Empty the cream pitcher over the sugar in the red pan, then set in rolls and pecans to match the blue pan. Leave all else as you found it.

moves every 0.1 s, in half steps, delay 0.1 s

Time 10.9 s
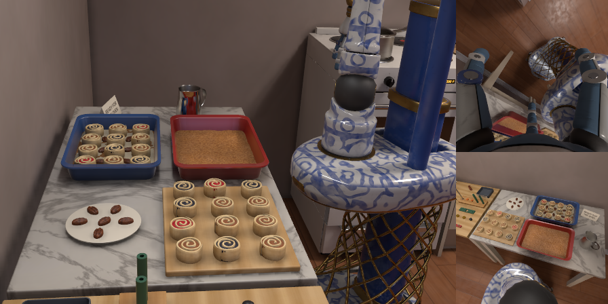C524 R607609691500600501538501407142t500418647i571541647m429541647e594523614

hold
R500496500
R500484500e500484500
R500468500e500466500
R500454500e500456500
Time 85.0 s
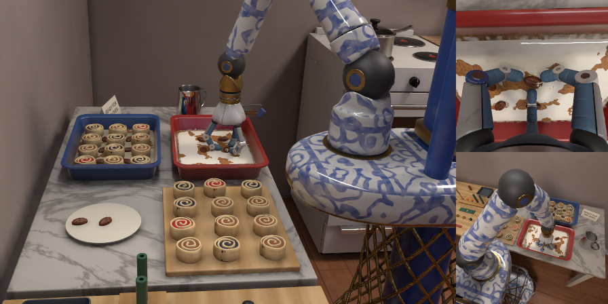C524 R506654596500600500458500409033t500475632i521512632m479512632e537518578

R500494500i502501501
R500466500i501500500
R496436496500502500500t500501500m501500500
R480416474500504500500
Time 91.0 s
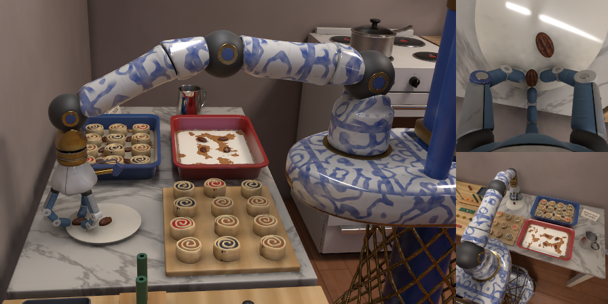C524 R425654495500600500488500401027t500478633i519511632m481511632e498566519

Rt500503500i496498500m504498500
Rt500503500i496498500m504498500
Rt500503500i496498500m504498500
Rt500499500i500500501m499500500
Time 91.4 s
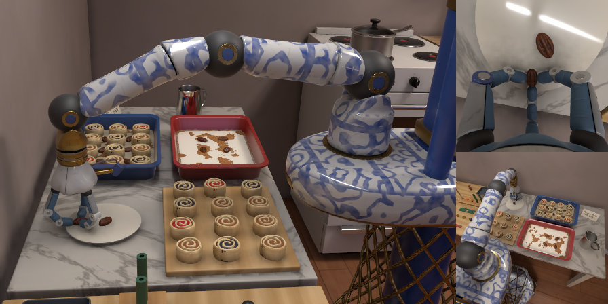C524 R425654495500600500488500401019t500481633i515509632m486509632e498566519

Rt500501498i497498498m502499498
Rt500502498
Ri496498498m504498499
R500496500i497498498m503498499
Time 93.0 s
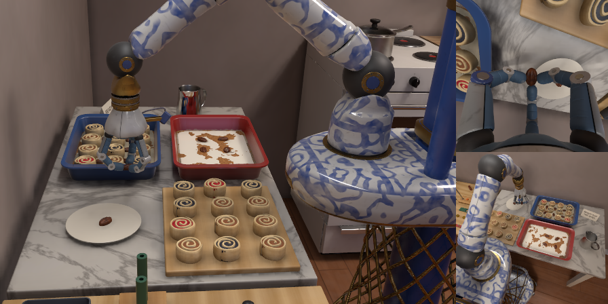C524 R450634525499600500489500401018t500481632i515509632m487508632e514526539

R580500600
R578500600500500498500
R578500598
R578500598
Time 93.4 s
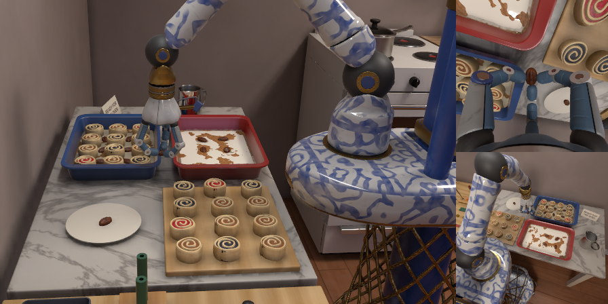C524 R467634546499600500489500401018t500481633i515508632m487507632e524516550

R580500598m501500500
R576504594
R568508586
R552516566
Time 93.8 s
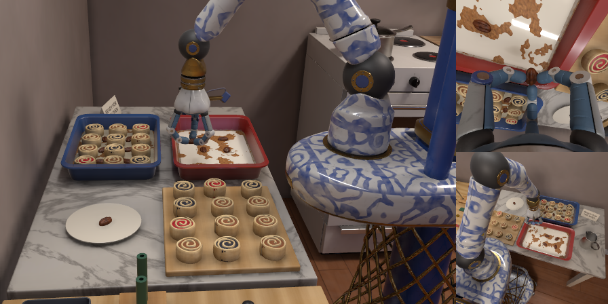C524 R483635566499600500489500401018t500481633i515508632m487508632e535510559

R534526542
R516524520
R506512508
hold
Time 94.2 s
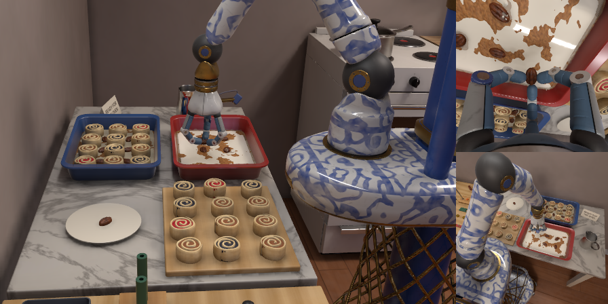C524 R490639574500600500489500401018t500481633i515508632m487508632e537511564

hold
hold
R498520498
R500542498
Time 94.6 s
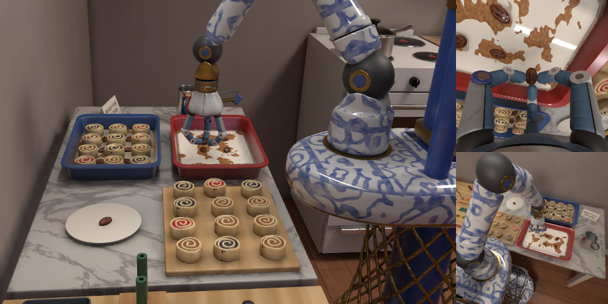C524 R490640574500600500489500401018t500481633i515508632m487508632e537511564

R500552498m500499500
R502550498
R500542498
R500534500i497497498m502499498
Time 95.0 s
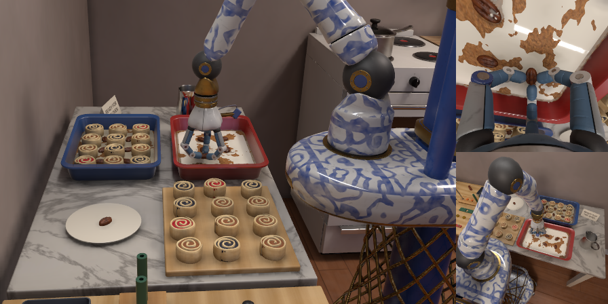C524 R490650574500600500489500401018t500481633i515509632m487507632e530516566

R500518500500500500500
Ri496498498m503499498
hold
R500502500
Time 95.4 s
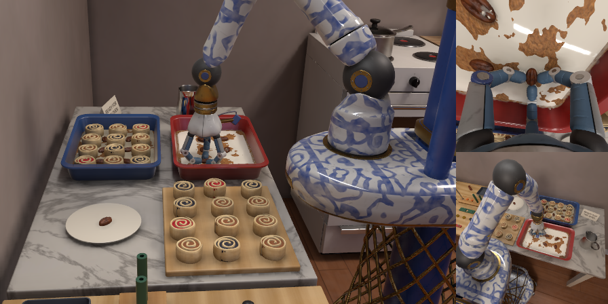C524 R490653574500600500489500401018t500481632i515509632m488507631e527519567

hold
hold
Ri497497499m501499500
R500500500t500498500i502500500m496502501
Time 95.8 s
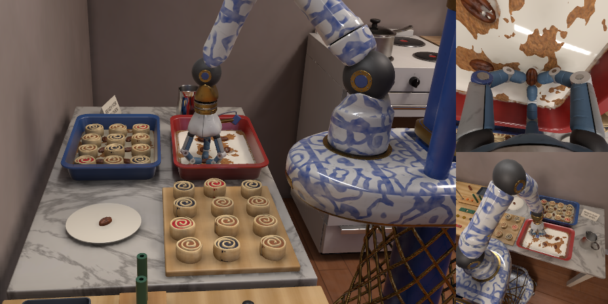C524 R490654574500600500489500401018t500481632i515510632m488507631e527519567

Rt500494501i507503500m491505501
Rt500492501i508504500m490506501
Rt500493502i507504501
R500498500t500494501
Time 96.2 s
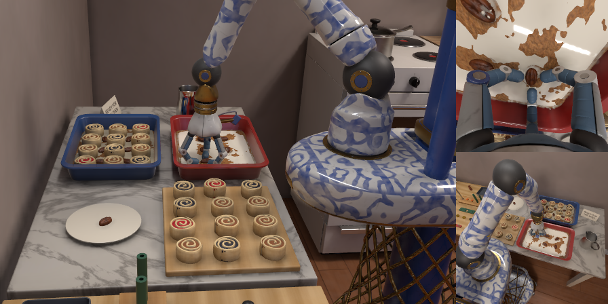C524 R490653574500600500489500401032t500476632i521512632m479512632e527519567

hold
R500494500t500497500i501500500
R500470500t500499500
R498440496t500502500
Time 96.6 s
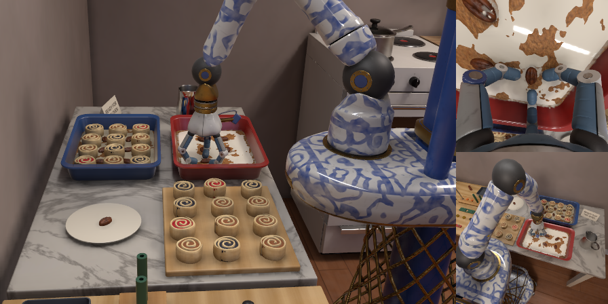C524 R490652574500600500489500401038t500471633i523513633m477513632e528519567

R486418476500502500500
R468414450500506500500
R448440420500510498500
R436472398500510498500
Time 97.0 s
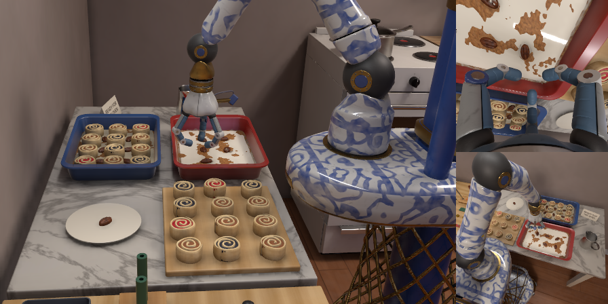C524 R485636567499600501486500401037t500473633i523513633m477513632e536510561

R430494390498512500500
R430498388498512500500
R430500390500512500500
R430500388500512500500
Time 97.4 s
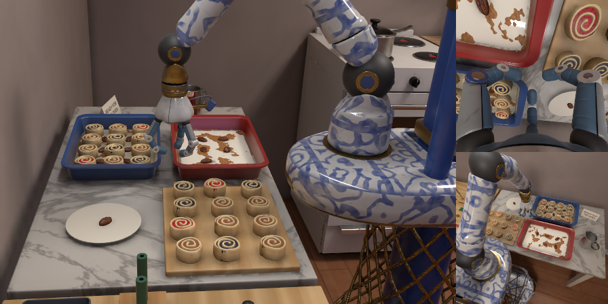C524 R470634543501600500478500403037t500473633i523513633m477513632e528513550

R430500388500512502500
R430500390500514502500
R430500390498514502500
R430502392498512502500
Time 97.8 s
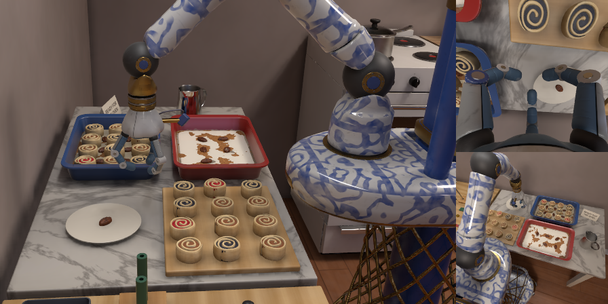C524 R455634520501600501468501405037t500473633i523513633m477513632e518521538

R436508400500510502500
R446518412500510502500
R464528442
R480534470498504502500
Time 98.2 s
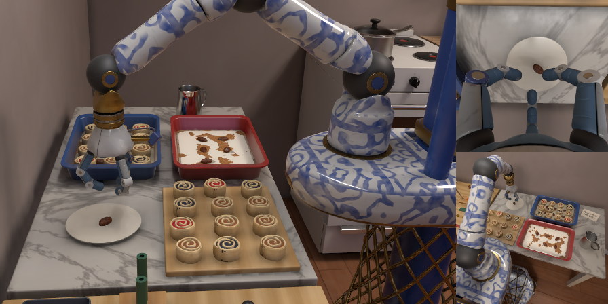C524 R443636499501600500461501408037t500473633i523513633m477513632e510533525

R492524490
hold
hold
hold
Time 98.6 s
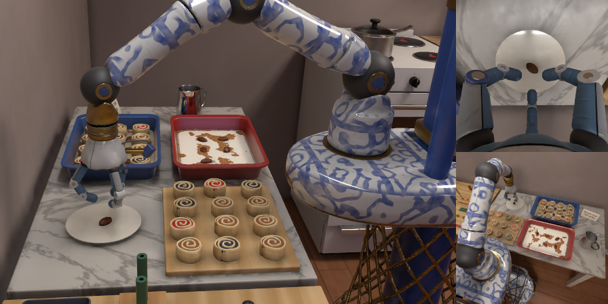C524 R441640497500600500460500408037t500473633i523513633m477513632e507539523

R498518502500512500500
R498540502500524500500
R498550500500530500500
R500550500500530502500
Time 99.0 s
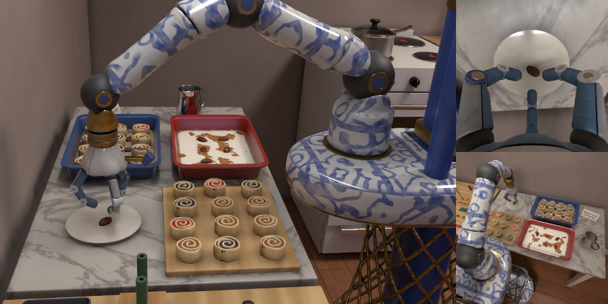C524 R441646497500600500450500414037t500473633i523513633m477513632e506541522

R498540500500524502500
R498528500500518500500
R500516502500510500500
hold
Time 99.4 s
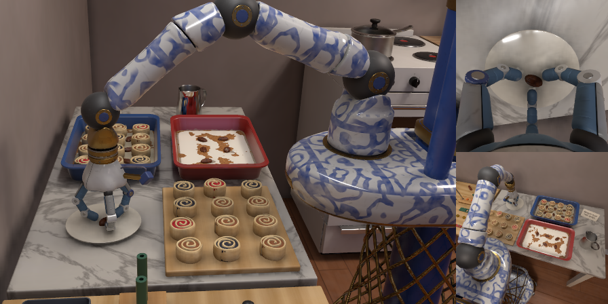C524 R440654497500600500436500423037t500473633i523513633m477513632e504546520

hold
hold
Rt500502500i498499500m502499500
Rt500505500i496498500m504498500
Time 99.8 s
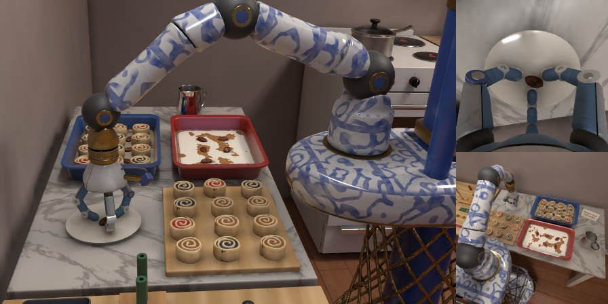C524 R440654497500600500436500423037t500474633i523513632m477513632e504546520

hold
Rt500504500i496498500m504498500
Rt500503500i496498500m504497500
Rt500503500i496498500
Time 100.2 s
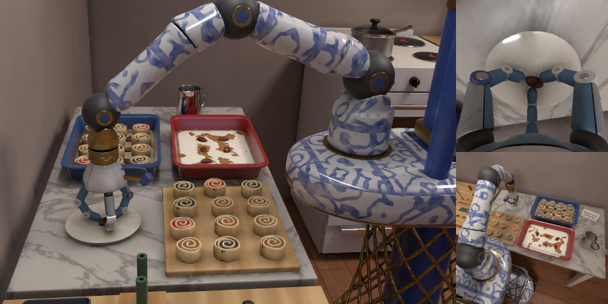C524 R440654497500600500436500423026t500479632i519511632m482511632e504546520

Rt500503500i496498500m504497500
Rt500503500i496498500m504498500
Rt500503500i499499500m504498500
Rt500504500i501500500m500501500
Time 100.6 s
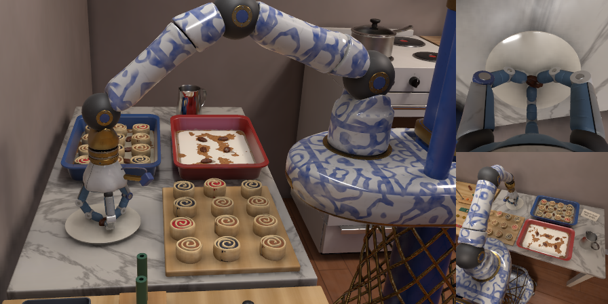C524 R440654497500600500436500423019t500482633i516509633m485508633e504546520

Rt500501499i497498498m503499498
Rt500501498i495498497m504498497
R500500500
R500492500
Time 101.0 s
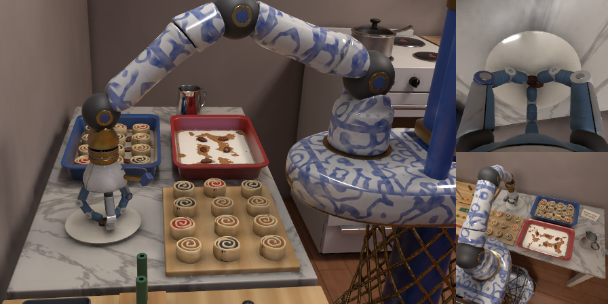C524 R440654497500600500436500423018t500483632i516508633m485508632e504546520

R500482500
R500460500
R504440504
R522424526i495499498
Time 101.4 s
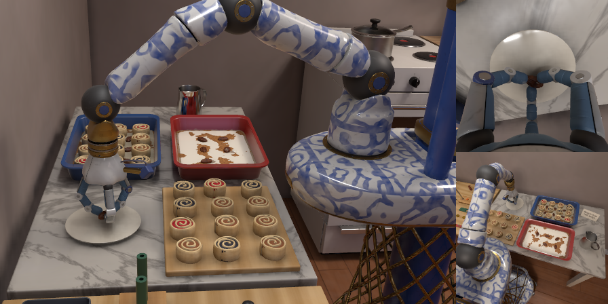C524 R440648497500600500436500423018t500483632i516508632m485508632e505543520

R542420552
R564442576
R576474592
R582492598i494499497
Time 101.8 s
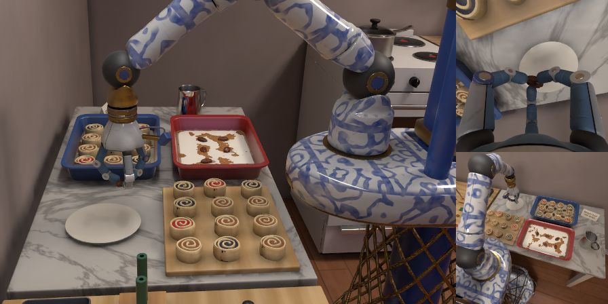C524 R450635509499600499436499423018t500483632i516508633m484508633e514527527

R584498600
R586500600t500500501
R584500600i495499497
R584500602i495499497m506500497
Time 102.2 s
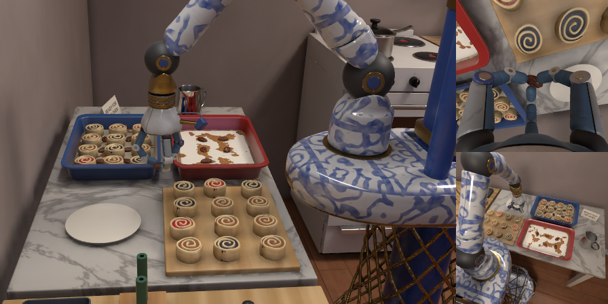C524 R468634530499600499436499423018t500483632i515508633m484507632e524515538

R584500600t500501499i496498498m505499498
R584500598
R582500598
R582500600
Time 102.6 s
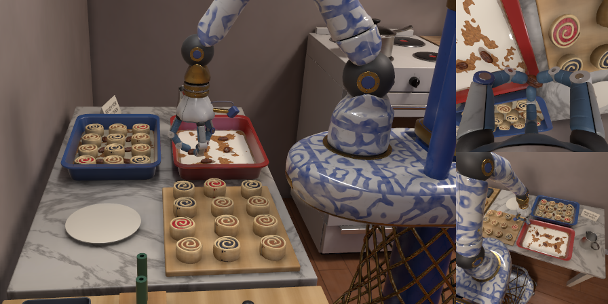C524 R486634551499600500436499423018t500483632i516508633m484507633e535508547

R582500598
R576504590
R566510578
R548520556
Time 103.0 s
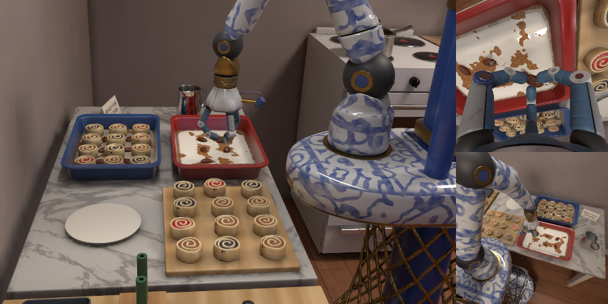C524 R503635571499600500436499423018t500483632i516508633m485507633e545504556

R526526532
R510520512
hold
R502500500
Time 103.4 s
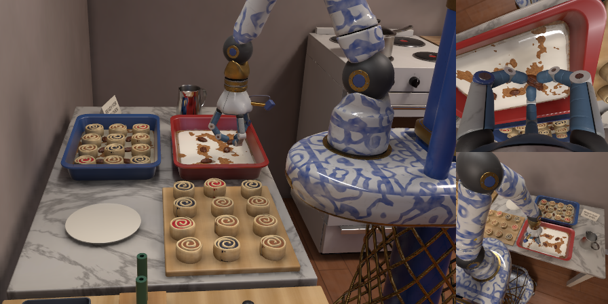C524 R508639577500600500436500423018t500483632i516508633m485507633e545505561

hold
R500502500
R498520500
R498540500i495499497
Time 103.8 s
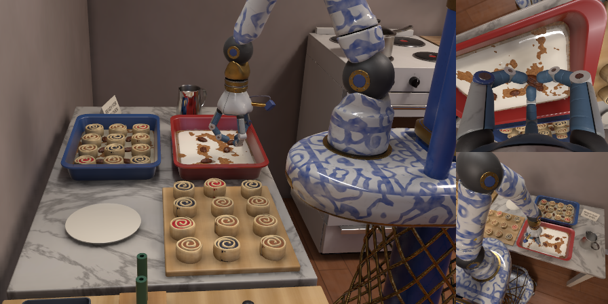C524 R508640577500600500436500423018t500483632i516508633m485507633e545505561

R498552500500502498500
R500550498
R500544498
R500534500
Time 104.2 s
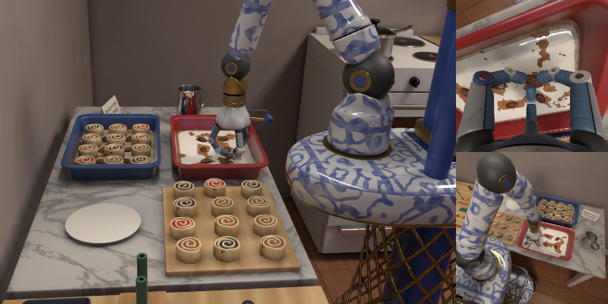C524 R508650577501600500435500424018t500483632i516508633m484507633e536511565

R500520500
Rt500502499i495498498
Rm505499498
hold
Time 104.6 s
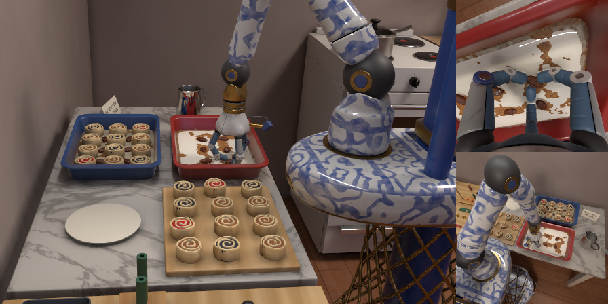C524 R508654577500600500435500424018t500483632i516508632m484507632e533514566

hold
hold
R500500500t500501499i496499498m504499498
Rt500497500i500501499m500502499
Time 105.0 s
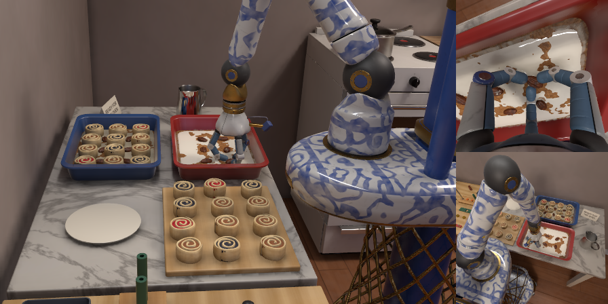C524 R508654577500600500435500424018t500483632i516508632m484507632e533514566

Rt500492502i505504500m495505500
Rt500491501i507505500m493506500
R500498500t500493501m493505501
Rt500495501
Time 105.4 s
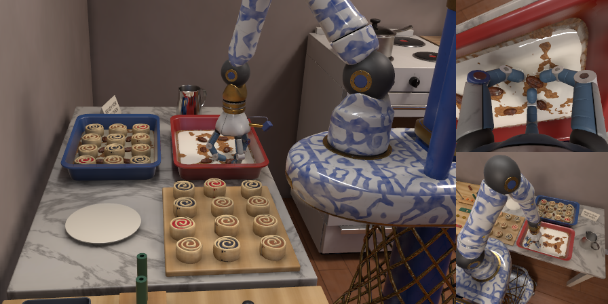C524 R508654577501600500435501424031t500476632i521512632m480512632e533514566

Rt500498500
R500494500
R500472500
R500446500
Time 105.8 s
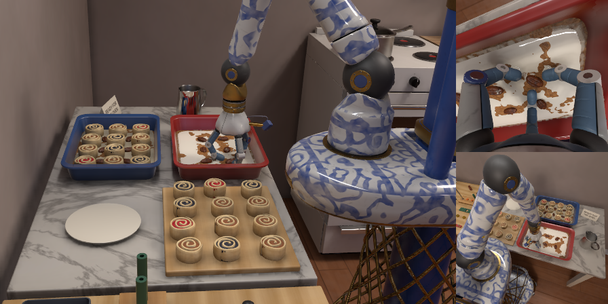C524 R508652577501600500435501424037t500473633i523513632m477513633e533514566

R500414494
R500392482
R498388458500496500500
R496398434500492500500
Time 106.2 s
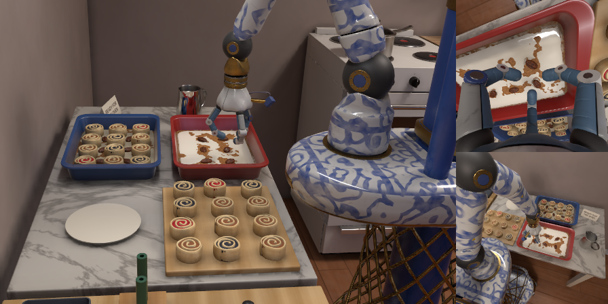C524 R508633574500600501435500424037t500473632i523513632m477514633e547504559

R492412412498490500500
R492422398498490498500
R492430392498488498500
R492436390498488498500
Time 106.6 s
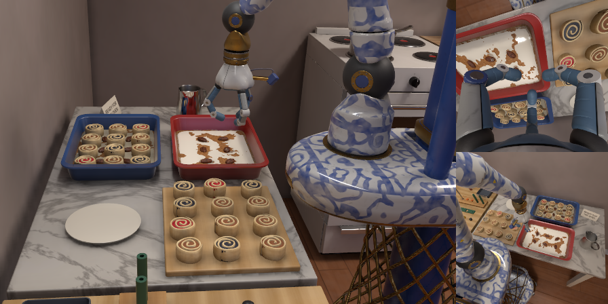C524 R507615555500600501441501419037t500473632i523513632m477514633e563496545

R492438388498488500500
R492438388498488500500
R492436388498488500500
R492436388498488500500
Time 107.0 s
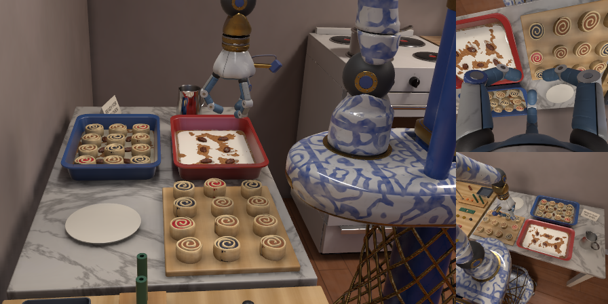C524 R505601532500600501448501414037t500473632i523513632m477514633e572494537

R492440392498490500500
R492446402498490498500
R494458424498492498500
R496470446
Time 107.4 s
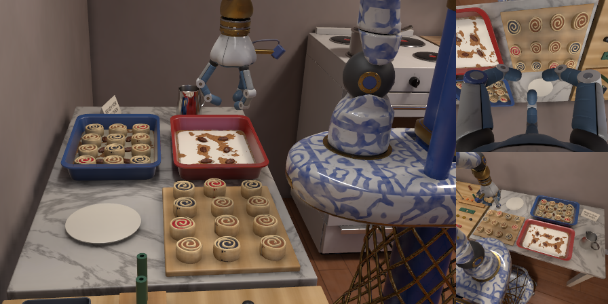C524 R503589511500600501455501411037t500473632i523513632m477514633e575494534

R498484470498498500500
hold
hold
hold
